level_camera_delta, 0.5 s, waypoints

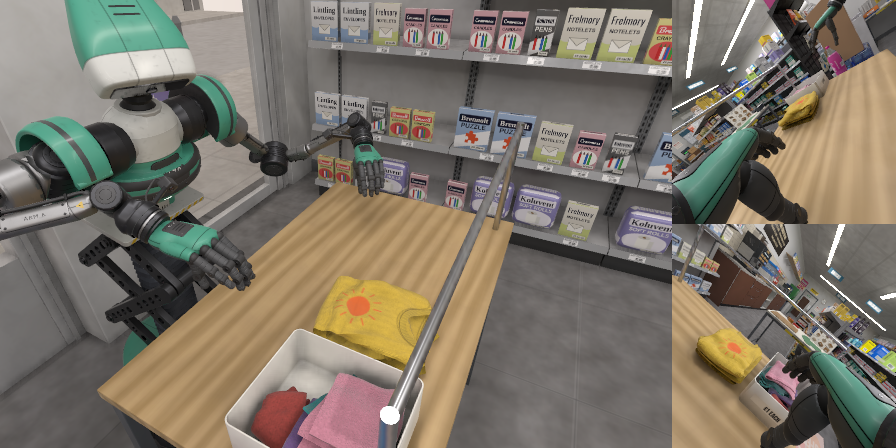R -202 459 534, 36 93 -11, 89 -38 -26, 85, tips 14 -4 124, 21 96 126, 4 97 126, -13 97 122, -28 97 106. L 71 549 1014, 4 91 -41, -12 41 90, 85, tips 15 4 125, 21 -97 126, 4 -97 126, -13 -97 122, -28 -98 106. Base. Camera 666, -1 55 84, 100 2 0

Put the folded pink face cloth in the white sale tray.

done
